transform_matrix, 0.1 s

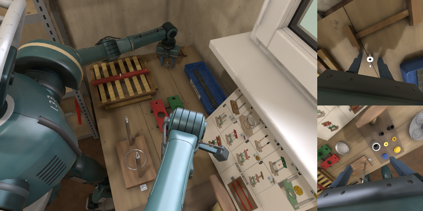R 416 -18 272, 0 0 -100, 0 -100 0, 110. L 401 651 16, 0 1 -100, 96 -29 0, 44. Base. Camera 364 -245 845, 0 60 -80, 100 2 1
right matrix: 1.000 0.000 0.000 0.416 0.000 -1.000 0.000 -0.018 0.000 0.000 -1.000 0.272; gripper: 0.110
left matrix: 0.287 0.958 0.004 0.401 0.958 -0.287 0.006 0.651 0.007 0.002 -1.000 0.016; gripper: 0.044
base: 0.000 0.000 0.000

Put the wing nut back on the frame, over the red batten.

left gripper: 0.004
